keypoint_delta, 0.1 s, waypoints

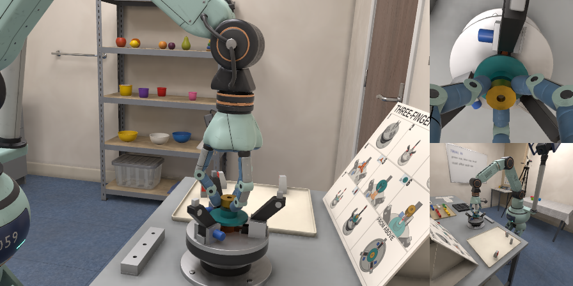R 35 245 614, 0 100 0, 100 0 -8, 24, tips 0 -20 146, 17 10 146, -18 10 146. Base. Camera 372, 1 24 97, 100 -4 0

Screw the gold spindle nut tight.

R499500500524500518479499483t500511496i486492493m512493494 B500500500
